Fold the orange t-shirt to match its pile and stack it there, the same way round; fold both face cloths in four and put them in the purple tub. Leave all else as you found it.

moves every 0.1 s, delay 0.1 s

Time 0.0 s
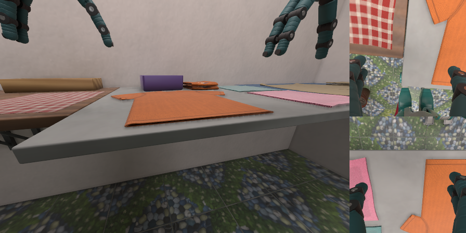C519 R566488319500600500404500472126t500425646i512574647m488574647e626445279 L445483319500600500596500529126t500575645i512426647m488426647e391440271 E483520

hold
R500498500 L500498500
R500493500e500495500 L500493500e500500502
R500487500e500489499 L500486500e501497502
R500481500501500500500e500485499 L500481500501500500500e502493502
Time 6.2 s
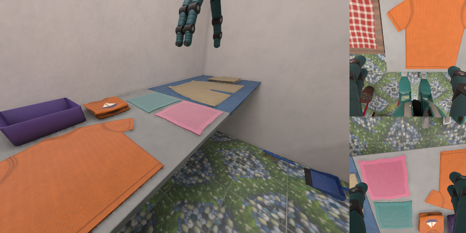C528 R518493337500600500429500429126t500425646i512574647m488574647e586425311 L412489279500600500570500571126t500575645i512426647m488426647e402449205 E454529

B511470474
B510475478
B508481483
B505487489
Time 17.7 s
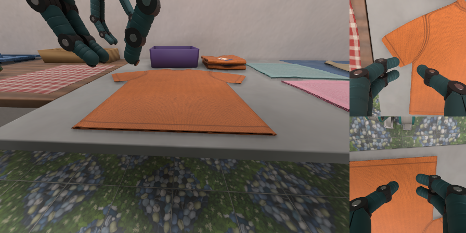C534 R480505291500600500400500506027t500477645i512521646m488521646e556444295 L459503353500600500600500493028t500523645i512479646m488479646e400450308 E511534

R486512500e487504500 L493516506
R488513500e488505500 L494515506
R490514500 L495516506
R491514500 L495516505
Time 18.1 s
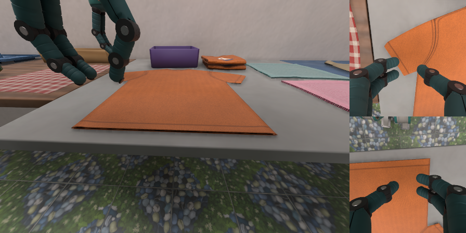C534 R474510291500600500400500506027t500477645i512521646m488521646e550446295 L456510355500600500600500494028t500524646i512478646m488478646e399453308 E511534

R491513499 L496514505
R492513500 L497513504
R493512500 L497512503
R495511500 L498512503
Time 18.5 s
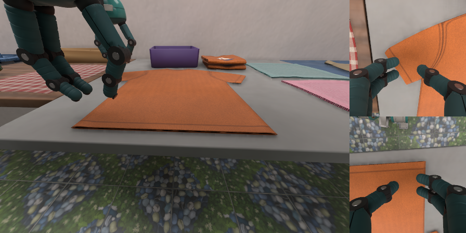C534 R470516291500600500400500506027t500477645i512522646m488522646e546449295 L454516357500600500600500494028t500524646i512478646m488478646e399456308 E511534

R496509500 L498510503
hold
R499501500 L500501500
hold
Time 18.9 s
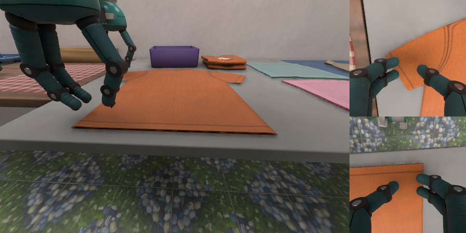C534 R469519291500600500400500506027t500477645i512522646m488522646e544452295 L453519358500600500600500494028t500524646i512478646m488478646e399457309 E511534

hold
R500502500 L500502500
R499504499 L499504499
R498506498 L498506499
R498506498 L498506499
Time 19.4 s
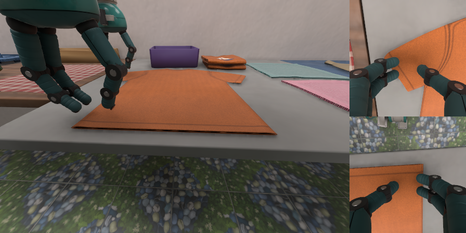C534 R468520290500600500400500506027t500477645i512522646m488522646e543452295 L453520358500600500600500494028t500524646i512478646m488478646e399458308 E511534

R498507498 L498507499
R498507498 L498507499
R498506498 L498506499
R499504499 L499504499
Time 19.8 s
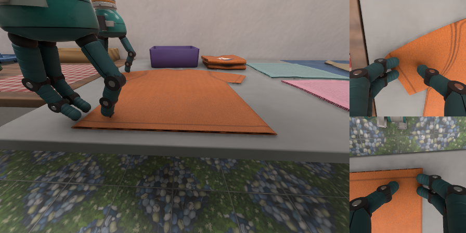C534 R467523289500600500400500506027t500477645i512522646m488522646e542454295 L452523358500600500600500494028t500524646i512478646m488478646e398459308 E511534

R499502500499500499500
R500501500 L500501500
R500500500500500500500
hold
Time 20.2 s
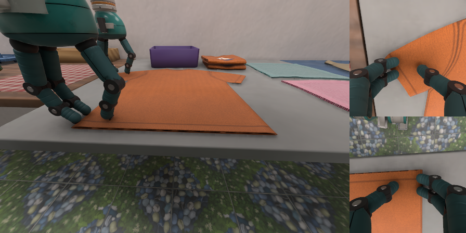C534 R467524289501600499400501506027t500477645i512522646m488522646e541455295 L452524357500600500600500494028t500524646i512478646m488478646e398459308 E511534

R500500500
R500501500 L500501500
R500502500 L500502500
R500503500 L500503500
R500503500 L500503500
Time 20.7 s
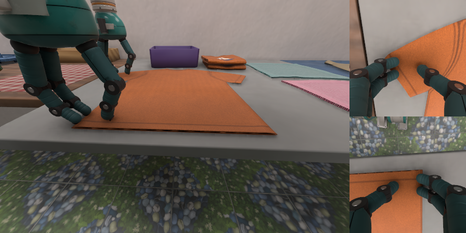C534 R467525289500600500400500506027t500477645i512522646m488522646e541455295 L452525357500600500600500494028t500524646i512478646m488478646e398460308 E511534

R500502500 L500503500
R500502500 L500503500
R500503500 L500503500
hold
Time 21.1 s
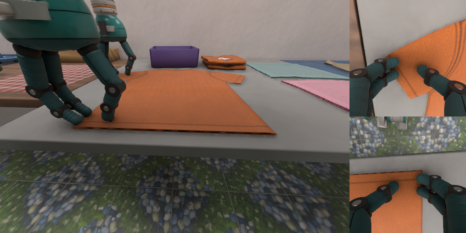C534 R467525289501600500400501506027t500477645i512521646m488521646e541455295 L452526358500600500600500494028t500523645i512478646m488478646e398460308 E511534

L500503500t500499500
hold
Ri500501501 Lm500499501
Rm500501501
Rt500503500i500497500m500497500 Lt500496500i500503500m500503500
R501502500t500504500i500495500m500495500 L501503500t500495500i500504500m500505500
R503502500t500504500 L502503500t500495500i500504500
R503503500t500504500i500495500m500495500 L503502500t500495500i500504500m500504500
R503503500t500504500i500495500m500495500 L503503500t500495500i500504500m500504500
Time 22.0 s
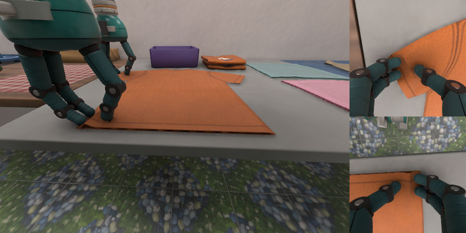C534 R468525289500600500400500506019t500481645i512517646m488517646e542455295 L453526358500600500600500494019t500518645i512482646m488482646e398460308 E511534

R503502500t500504500i500495500 L502503500t500495500i500504500m500504500
R503502500t500504500i500495500m500496500 L502502500t500495500i500504500m500504500
R503503500t500504500i500496500m500496500 L503503500500500500500t500495500i500504500m500504500
R504503500i500496500m500496500 L503503500t500495500i500504500
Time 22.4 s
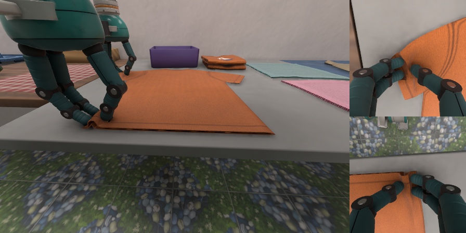C534 R469525289500600500400500506009t500486645i512511646m488512646e543455296 L454526358500600500600500494008t500512645i512486646m488487646e399460309 E511534

R504503500t500503500i500496500m500496500 L502503499t500496500i500504500m500504500
R503503500t500503501i500496500m500496500 L502503500t500496501i500504501m500503501
Rt500503501i500496500m500496500 Lt500496501i500504501m500503501
Rt500503501i500495500m500496500 Lt500495500i500504500m500504500
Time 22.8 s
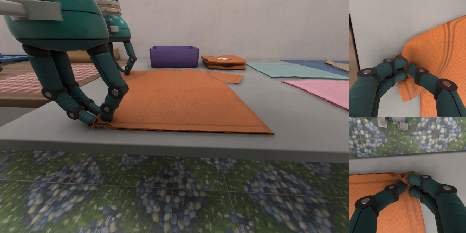C534 R470525289500600500400500506001t500490645i512507646m488508646e544455296 L455526357500600500600500494000t500507646i512491647m488491646e400460309 E511534

R501503500t500504500i500495500m500495500 L499503500t500495500i500506500m500505500
Rt500501500i500495500m500495500 Lt500498499i500506499m500506499
R501503500t500500499i500494500m500494500 Li500507499m500506499
R501503500t500506498i500495498m500495498 Li500503499m500507499
R501503500t500518492i500487493m500487493 L500503500i500503499m500502499
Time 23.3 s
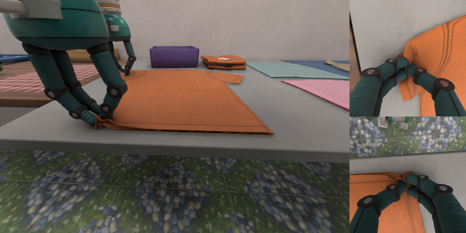C534 R470525289500600500400500506000t500490646i512505648m488505648e544455296 L455525357500600501600500494000t500507647i512493648m488493647e400460309 E511534

Rt500528484i500480488m500480488 Lt500486493i500511495m500510495
Rt500530481i500477486m500478487 L500503500t500475486i500519490m500517490
Rt500529482 Lt500469480i500525486m500524487
Lm500523487
hold
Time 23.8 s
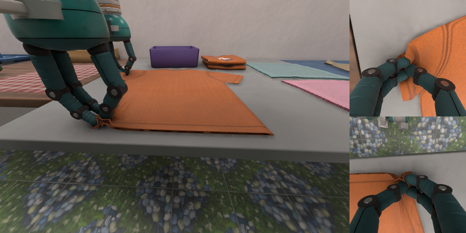C534 R470525289500600500400500506000t500492645i512504647m488503646e544455296 L455526357500600500600500494000t500506646i512494647m488494647e400460309 E511534

hold
R501501500 L500498500
R501499500500500501500 L501492500500499501500
R501496499500500503500 L503485500500499502500
R502494499500500503500 L506480499500500503500
R503493500500500503500 L509476499500500504500
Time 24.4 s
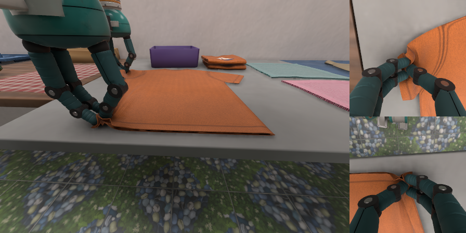C534 R470524289498600500400498506000t500492645i512504647m488503646e546455296 L456522357499600500600501495000t500506646i512495647m488494647e401459309 E511534

R504492499500500504500 L512475499500500504500
R505491499500501504500 L516475499500500504500
R506492499500500504500 L520475499500500504500
R507493500500500504500 L523478498500500504500
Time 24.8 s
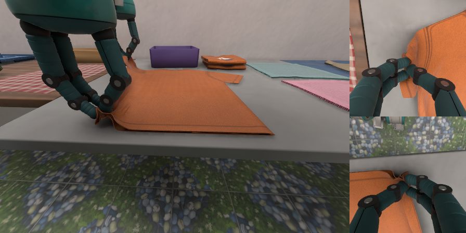C534 R472521289493600500400493506000t500492645i512504647m488503646e551454296 L461511357493600501600507495000t500506646i512495647m488494647e406455312 E511534

R507494500500500504500 L524483498500500504500i500524487
R507496499500500504500 L523488499500500504500
R507497499500500504500 L523491499500500504500
R507498500500500503500 L521493499500500503500
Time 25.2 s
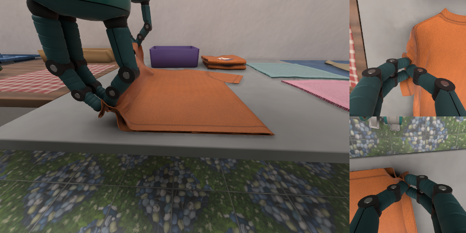C534 R475518289487599501401487506000t500492645i512504647m488503646e557454296 L471503356487599501599513495000t500506646i512495647m488495647e417452316 E511534

R506498500500500502500 L517495499500500502500
R503499500 L511498499500500502500
hold
R500500500
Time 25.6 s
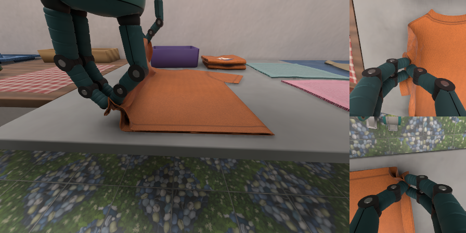C534 R477517289483599501402483506000t500492645i512504647m488503646e562454296 L479501356483599501598517495000t500506646i512495647m488495647e425450318 E511534

hold
hold
hold
R501500500500500502500 L506500500500501501500e505496500
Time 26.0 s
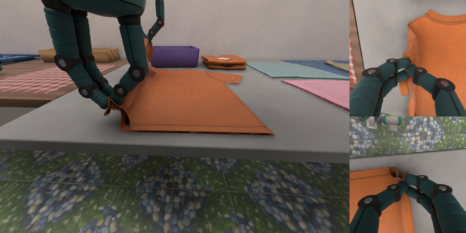C534 R477517289484599501402484506000t500492645i512504647m488503646e562454296 L479501356483598501598517495000t500506646i512495647m488495647e425450318 E511534

R503500500500500503500 L512501499501501502500e512491501
R505501499501500504500 L517501499501500503500e518492502
R506501499501500505500 L519502499500500504500e524495503
R506501500500500506500 L521504499500500505500e528498503
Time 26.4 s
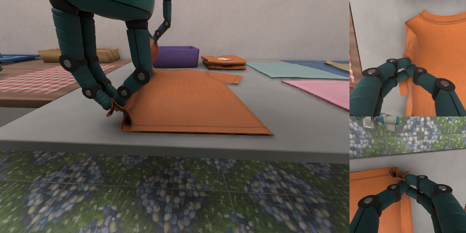C534 R478517288480598501402480506000t500492645i512504647m488503646e565455296 L483501356480598502598520495000t500506646i512495647m488495647e430448319 E511534

R507501500500500507500 L523505499501500505500e530497502
R507503499500500507500 L524509498501501505500e532496501
R507503499500500507500 L524512498501501506500e534500500
R507504500501500507500 L523516498500500506500e534506499
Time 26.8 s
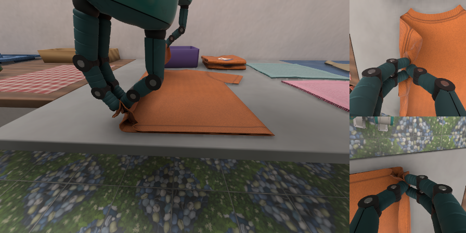C534 R481518288469595502405469506000t500492645i512504647m488503646e573458295 L494505355472596502596528494000t500506646i512495647m488495647e443447320 E511534

R507505500501500507500 L521519499500500506500
R506505499500500507500 L519519499501500505500
R505505499500500506500 L517519499501500505500
R504505499500500505500 L513518499501500505500
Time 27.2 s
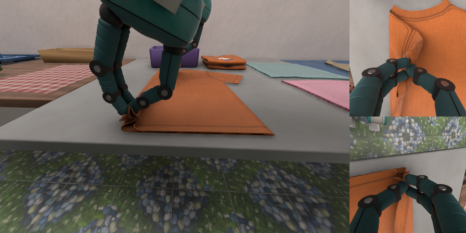C534 R484520288459591502409459506000t500492645i512504647m488503646e582463292 L503513354463593503593537494000t500506646i512495647m488495647e458450319 E511534

R503504500500500505500 L511516499500500504500
R503504500500500504500 L508514500500500503500
R502503500501500503500 L506512500500500502500
R501502500 L504507499
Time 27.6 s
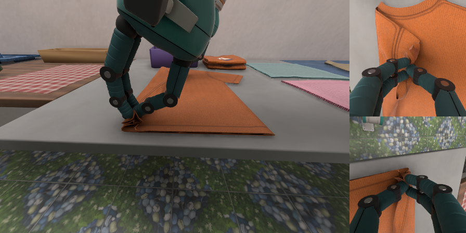C534 R485522288453588503412453506000t500492645i512504647m488503646e588467290 L507519354458591503590543494000t500506646i512495647m488495647e467455317 E511534

hold
hold
hold
R498500500 L498500501
R495500500 L497500501
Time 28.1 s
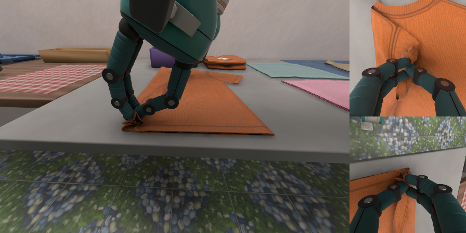C534 R485522288452588503412452505000t500492645i512504647m488503646e589468290 L508520354457590503590543494000t500506646i512495647m488495647e469457316 E511534

R494500500 L496500500500500501500
R495499500 L497500500
R495499501 L497500501
R495499501 L497500501
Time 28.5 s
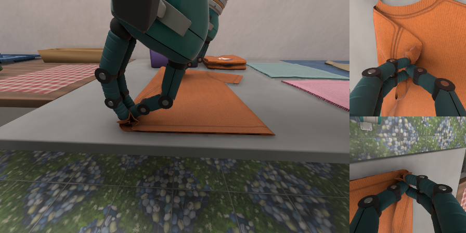C534 R483522288452588503412452505000t500492645i512504647m488503646e586468291 L506520354457590503590543494000t500506646i512495647m488495647e468456316 E511534

R497500500 L497500500
hold
hold
R500500500 L501500500
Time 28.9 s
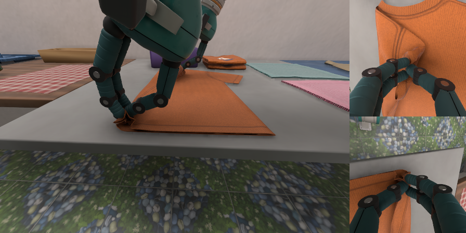C534 R482522288452588503412452505000t500492645i512504647m488503646e585468291 L505520354457590503590543495000t500506646i512495647m488495647e467456317 E511534

hold
Rt500527483i500479487m500480488 Lt500472481i500522487m500521488
R501499500t500516490i500490493m500491494 L501499500t500484489i500512492m500511493
R502499500t500498498i500506498m500507499 L502499500t500503497i500495498m500495498
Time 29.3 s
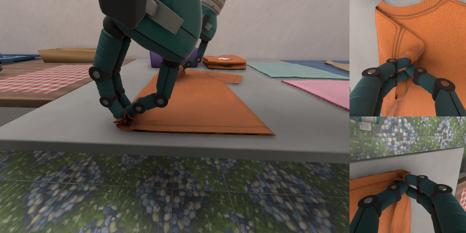C534 R482522288452588503412452505000t500492645i512504647m488503646e585468291 L505520354457590503590543494000t500506646i512495647m488495646e467456317 E511534

R502499499t500487500i500515500m500516500 L503499500t500515500i500486500m500486500
R502499499t500485501i500516501m500517501 L503499500t500517501i500484501m500485501
R502499500 L502499500
R502500500t500496501i500505501m500505501 L502499500t500504501i500496501m500496501
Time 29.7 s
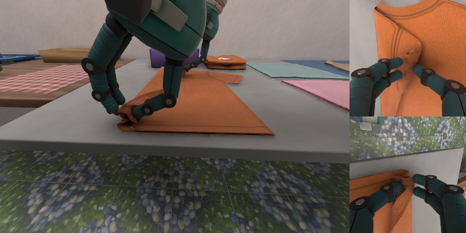C534 R483521288452588503412452505020t500481645i512518646m488518646e586467291 L507520354457590503590543494021t500520645i512482646m488482646e468456316 E511534

R503500500i500501500 L502499500
R503499500m500499500 L502500499t500499500i500501500
R502499500m500499500 L502500499
R502499500 L502499500
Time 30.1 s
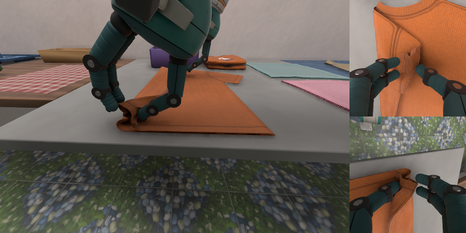C534 R484521288452588503412452505025t500479646i512520647m488520647e587467291 L507520354457590503590543494024t500521646i512480647m488480647e469456316 E511534

hold
hold
hold
R502500500499500498500 L502501500500500498500
R504500500499500496500 L504502499500500496500
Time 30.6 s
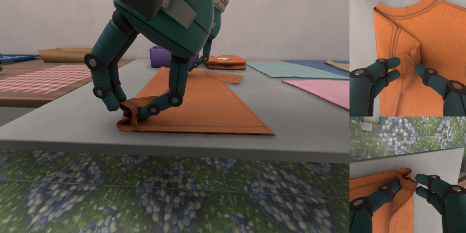C534 R484521288452588503412452505024t500479646i512520647m488520647e588467290 L508519354457590503590543494024t500521645i512480647m488480647e470456316 E511534

R505500500500500494500e495489503 L506502499500500495500
R506500500500500493500e493487503 L507502500500500494500
R507500500499499492500 L508503500499500493500
R509501500499499491500 L509503500499500492500
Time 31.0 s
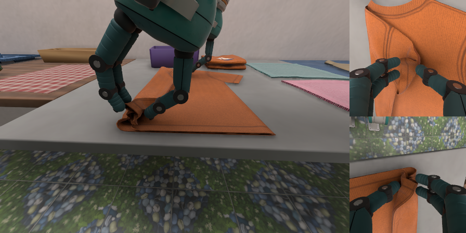C534 R487521288460591503409459506024t500479646i512520647m488520647e586463291 L511520354463593503593537494024t500521645i512480647m488480647e468456317 E511534

R510501499499500489500 L510503500500500491500
R511500499499500489500 L511501499500500491500
R512501499499500490500 L512501499499500491500
R514501499500500491500 L513501499499500491500
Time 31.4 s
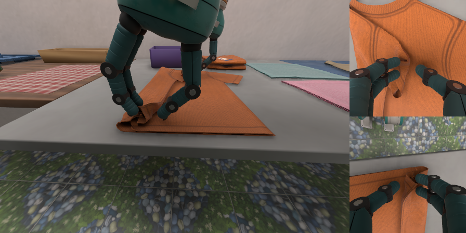C534 R491521288474597501404474505024t500479646i512520647m488520647e582459293 L515521354476597502597525494024t500521645i512480647m488480647e465457317 E511534

R514502499500500491500 L514501499499500492500
R514501500499500491500 L514500499500500492500
R514501499499500491500 L514501499500500492500
R514500499500500492500 L513500500500500492500
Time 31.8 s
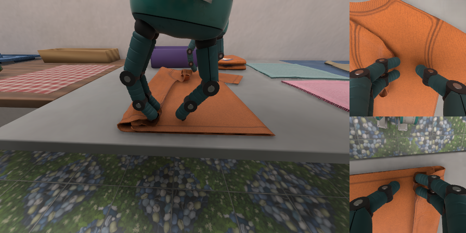C534 R498522287488599500401488506024t500479646i512520647m488520647e580455293 L522522353488599501599512494024t500521645i512480647m488480647e463458318 E511534

R513498499500500494500 L512497500500500494500
R513495500500500496500 L511495499500500496500
R512492499 L511493499
R510491499500500498500 L509492499499500498500
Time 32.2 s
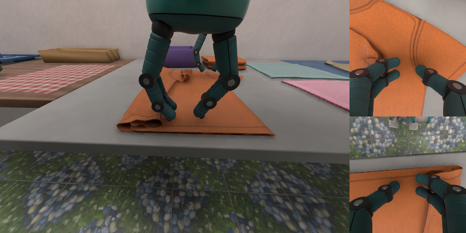C534 R504521287497600500400497506024t500479646i512520647m488520647e581453293 L527521353497600501600503494024t500521645i512480647m488480647e464458318 E511534

R509492500 L508491499
R507493500499500498500 L505492500500500498500
L503496500
hold
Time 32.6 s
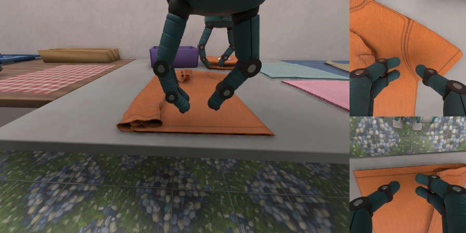C534 R508517287500600499400500505024t500479646i512520647m488520647e583450291 L531517353500600500600500494024t500521645i512480647m488480647e466457317 E511534

R500500500
hold
Lt500504500i500496500m500496500
L496499500t500513500i500487500m500488500
L492498499t500517500i500483500m500483500
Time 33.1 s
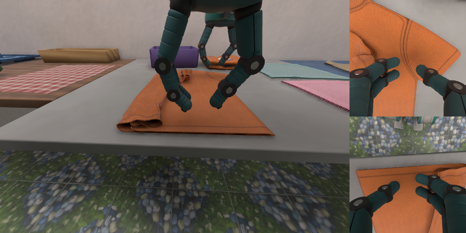C534 R508517287500600499400500505024t500479646i512520647m488520647e583450291 L531517353500600500600500494028t500523645i512478647m488478647e466457317 E511534

L488498499500500499500i500486500
L486498499500500498500
L484498499500500498500
L483499499499499498500
